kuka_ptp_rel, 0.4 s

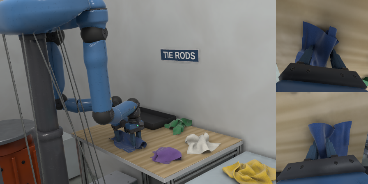R joints -29 -7 96 0 -89 -60, 352 -66 878, 0 -1 -100, -100 2 0, 27. L joints -29 -10 98 -2 -83 -62, 355 72 877, 10 -1 -99, 99 -2 10, 58. Torso joints 845. Base. Camera -632 -1452 1544, 58 78 -22, 79 -61 -9

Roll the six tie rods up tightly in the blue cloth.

R: GRIP(20.8)
L: PTP_REL {A1 -0.73, A2 -0.74, A3 0.64, A4 -0.48, A5 0.23, A6 0.82}
L: GRIP(65.2)
